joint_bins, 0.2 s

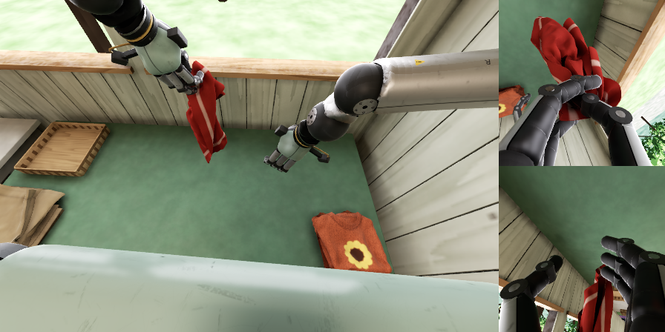R joints 107 36 -109 128 -58 -14 17, 482 -55 329, 34 29 -90, -91 34 -23, 49, tips 0 -35 145, 23 33 146, 0 33 146, -23 33 147. L joints 129 52 -99 123 -75 10 -11, 532 177 526, 44 -21 -87, 90 13 42, 0, tips 0 -5 140, 23 13 139, 0 -18 151, -23 9 140. Torso joints 888. Base. Head 5 57. Camera 125 6 801, 54 4 -84, 8 -100 0

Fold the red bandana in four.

116 127 123 139 144 93 143 100 128 128 128 128 128 128 128 128 128 128 128 128 128 128 128 128 128 127 128 0 128 128 128 128 128 128 128 128 128 128 128 128 129 128 128 128 128 128
